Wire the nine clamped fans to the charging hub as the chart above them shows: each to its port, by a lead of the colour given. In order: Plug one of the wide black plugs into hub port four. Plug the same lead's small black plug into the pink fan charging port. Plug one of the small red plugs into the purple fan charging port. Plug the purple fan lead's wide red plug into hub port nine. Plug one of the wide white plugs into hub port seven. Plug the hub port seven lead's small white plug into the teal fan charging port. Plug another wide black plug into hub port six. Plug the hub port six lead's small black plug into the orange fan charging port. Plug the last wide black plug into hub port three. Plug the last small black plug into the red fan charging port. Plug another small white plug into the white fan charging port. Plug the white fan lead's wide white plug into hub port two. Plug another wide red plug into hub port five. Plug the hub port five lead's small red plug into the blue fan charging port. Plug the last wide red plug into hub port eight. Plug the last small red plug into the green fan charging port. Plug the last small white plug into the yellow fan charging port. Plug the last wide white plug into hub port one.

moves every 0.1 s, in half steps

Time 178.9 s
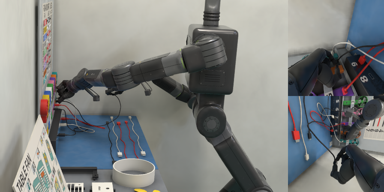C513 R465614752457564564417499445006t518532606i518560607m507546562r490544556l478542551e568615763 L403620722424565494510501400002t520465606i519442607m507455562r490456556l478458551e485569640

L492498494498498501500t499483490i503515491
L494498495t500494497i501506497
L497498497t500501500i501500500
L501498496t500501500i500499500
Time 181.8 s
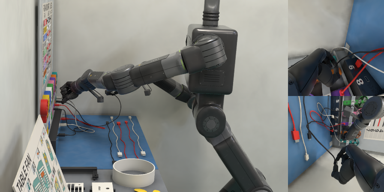C513 R464614752458565564417500445005t516533606i518561607m507546562r490544556l478542551e568615763 L407621723424564492510500401000t518462607i519444608m507456574r490460566l478461560e486572638

L489498491
L486498488
Rt501509496 L484498488498500501500i500501500
L480496490t498501500
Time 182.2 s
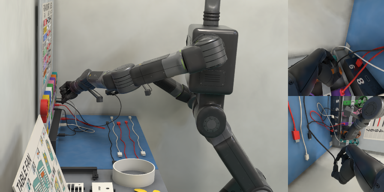C513 R465614752458564564417499445005t516533606i518561607m507546562r490544556l478542551e568615763 L407621723424564493510500400000t520461606i519443607m507456574r490460566l478461560e486571638

L478496490t498499499i500502499m500500499r501500499l501500499
L480502490t498496498i500504498m500500497r500500497l501500497
Lt498494498i501506497r500500497
L486504490t499492497i502508497m500500497r500500497l501500497
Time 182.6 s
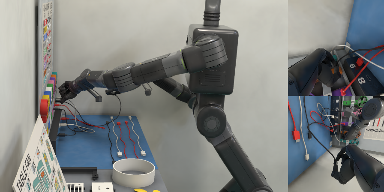C513 R465614752457564564417499445005t516533606i518561607m507546562r490544556l478542551e568615763 L406621723424564492510500400000t520461604i519444606m507456572r490460564l479461557e486571640

L490500488i501508497m500500497r500500497l501499497
Lm500500497
Lt499493497i501507497m500500497r500500497l500500498
Lt499494497i501506497m500500497l500500498
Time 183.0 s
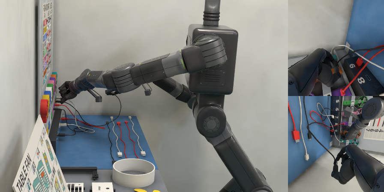C513 R465614752457564564417499445005t516533606i518561607m507546562r490544556l478542551e568615763 L406621723424564493510500400000t520461605i519444606m507456568r490460560l479460554e486571639

Lt499494498i501505498m500500497r500499497l500500498
Lt499495498r500500498
R499500498502500499500 L491500490t498499499i500501499m500500501r500500501l500500501
L493502492t498506502i499494501m499500506r500502503l500500503
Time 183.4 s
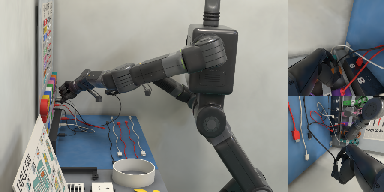C513 R465614752458564564417500445005t516533606i518561607m507546562r490544556l478542551e568615763 L406621722424564492510500400000t520461604i519444606m507456566r490460559l479460553e486571639

L498502492t497512501i498489501r500500505l500501506
L502500493t498511501i498488502m500500504r500500504
L507496496t498511502i498490501m500500502
L517492501t500504501i500497500m500500502r500500502l500500502
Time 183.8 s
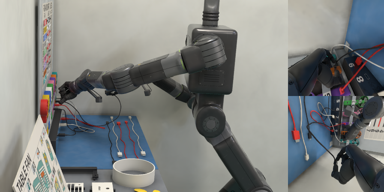C513 R464615752458564564417500445005t516533606i518561607m507546562r490544556l478542551e568615763 L406621722424564492510500401015t517474606i517431608m506456572r490460564l478461558e486572638

L526482502t500501501m500500503r500500502
L534472502i500502500e490496476
L546464498500498500500r500499501e490496468
L558464492500496500500e493502464
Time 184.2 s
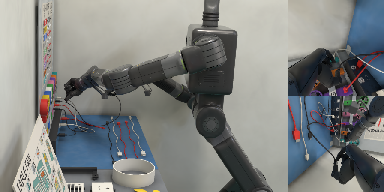C513 R465615752458564564417500445005t516533606i518561607m507546562r490544556l478542551e568615763 L413616722424564491511500401015t517474607i517432607m506456574r490460566l478461560e484572633

R499496498 L574466487500492500500e501514462
L586472481500488500500e503520463
R501498497 L591478477500484500500e505522469
L589480476500484500500e507522477
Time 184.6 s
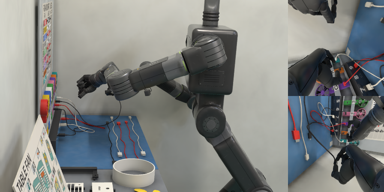C513 R464615752458564564417500445005t516533606i518561607m507546562r490544556l478542551e568615763 L430611719425564486519500402014t517474607i517433607m506456574r490460566l478461560e484575626

L572484482500488500500
L548490487499492498500
L525496492
hold
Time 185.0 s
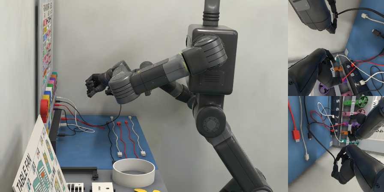C513 R465614752458564564417500445005t516533606i518561607m507546562r490544556l478542551e568615763 L438609717426565482523500403014t517474607i517433607m506456574r490460566l478461560e486578623

hold
hold
hold
Rt502509496
Re502512474
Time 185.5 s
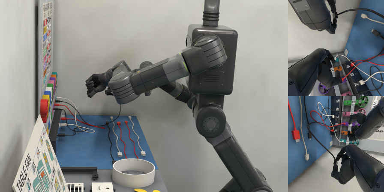C513 R465614752458564564417500445005t517533606i518560607m507546562r490544556l478542551e568615763 L438609717426565482523500403014t517474607i517433607m506456574r490460566l478461560e486578624

Re506522446
Re507526429
Re506522425
Re503516436
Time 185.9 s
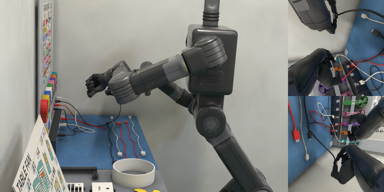C513 R465614752458564564417500445006t517533606i518560607m507546562r490544556l478542551e569619751 L438609716426565482523500403014t517474607i517433607m506456574r490460566l478461560e486578624

hold
hold
hold
B499500502
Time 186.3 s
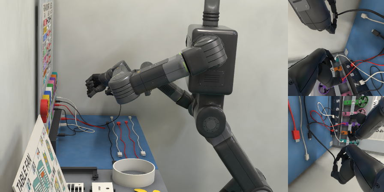C513 R465615752458564564417500445006t517533606i518560607m507546562r490544556l478542551e569620747 L438609717426565482523500403014t517474607i517433607m506456574r490460566l478461560e486578624

B493504513
B482509530
B473513545
B469515551
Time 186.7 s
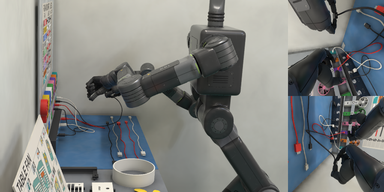C513 R465615738452564560422500437006t517533606i518560607m507546562r490544556l478542551e570620743 L443610700428565475533500405014t517474607i517433607m506456574r490460566l478461560e496578614

B471514548
B480510534
L493502505
hold
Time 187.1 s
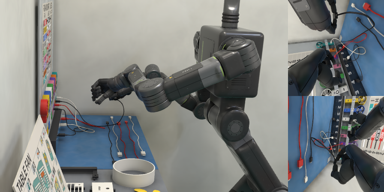C513 R469614726447564556428500431006t517533606i518560607m507546562r490544556l478542551e571620739 L449609686430564470540500408014t517474607i517433607m506456574r490460566l478461560e511578603

hold
hold
hold
hold
